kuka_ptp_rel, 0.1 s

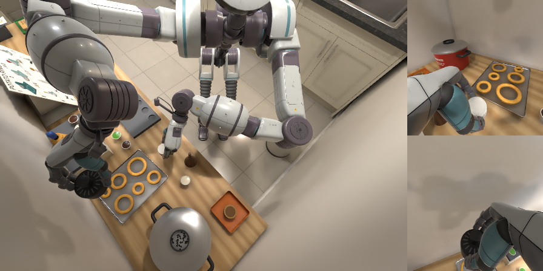R joints -9 125 58 102 -106 100 -49, 764 -439 1238, 40 1 -92, 3 -100 0, 66, tips 21 14 153, 30 101 155, 5 100 155. L joints 109 4 -87 117 37 -94 121, 553 -308 925, 3 -41 -91, -99 -10 1, 31, tips 21 -22 153, 22 -92 155, 9 -54 80. Torso joints 369. Base. Camera 872 -159 1736, -43 3 -90, 3 100 2

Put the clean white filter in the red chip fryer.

R: GRIP(51.0)
L: PTP_REL {A1 0.12, A2 0.28, A3 0.43, A4 -0.39, A5 0.24, A6 0.02, A7 -0.28}
L: GRIP(15.8)
